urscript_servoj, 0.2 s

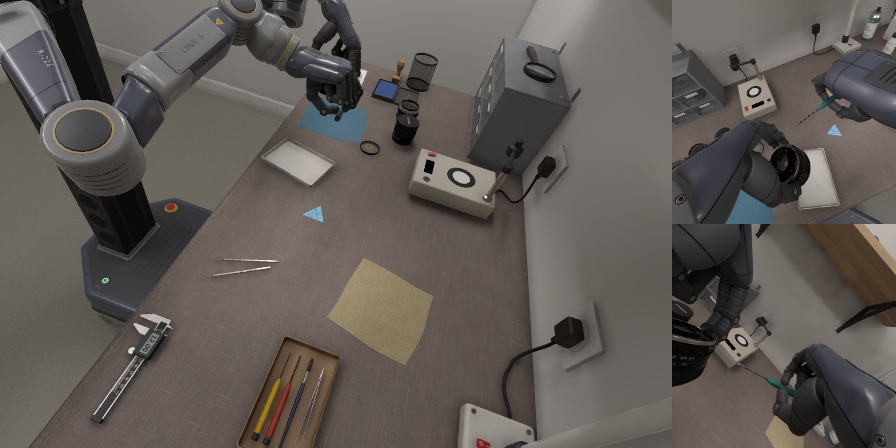R joints 23 74 -78 104 18 -79 57, 573 -14 219, 47 -4 -88, 85 27 44, 0, tips 18 35 107, 19 54 109, 7 45 64, -10 43 57, -22 42 52. L joints 35 68 -51 100 62 -101 55, 495 107 220, -23 -36 -91, -97 0 25, 56, tips 15 -13 125, 24 -83 125, 6 -84 125, -10 -43 55, -22 -42 51. Torso joints 540. Camera 685 -605 596, -8 65 -75, 94 30 16
servoj([0.3937, 1.2883, -1.3615, 1.8138, 0.3085, -1.3745, 0.9890]) # right
rq_move(255) # right
set_thumb([0.018, 0.035, 0.107]) # right
set_index([0.019, 0.054, 0.109]) # right
set_middle([0.007, 0.045, 0.064]) # right
set_ring([-0.010, 0.043, 0.057]) # right
set_little([-0.022, 0.042, 0.052]) # right
servoj([0.6100, 1.1799, -0.8927, 1.7440, 1.0840, -1.7563, 0.9674]) # left
rq_move(106) # left
set_thumb([0.015, -0.013, 0.125]) # left
set_index([0.024, -0.083, 0.125]) # left
set_middle([0.006, -0.084, 0.125]) # left
set_ring([-0.010, -0.043, 0.055]) # left
set_little([-0.022, -0.042, 0.051]) # left
set_torso([0.540])

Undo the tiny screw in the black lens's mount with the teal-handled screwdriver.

servoj([0.3814, 1.3237, -1.3194, 1.9049, 0.3525, -1.4918, 0.9957]) # right
set_thumb([0.018, 0.040, 0.105]) # right
set_index([0.020, 0.050, 0.106]) # right
servoj([0.6105, 1.1786, -0.8937, 1.7434, 1.0829, -1.7550, 0.9664]) # left
rq_move(146) # left
set_thumb([0.018, -0.035, 0.122]) # left
set_index([0.023, -0.073, 0.124]) # left
set_middle([0.006, -0.073, 0.123]) # left
set_ring([-0.010, -0.044, 0.055]) # left
set_little([-0.021, -0.042, 0.051]) # left
set_torso([0.541])
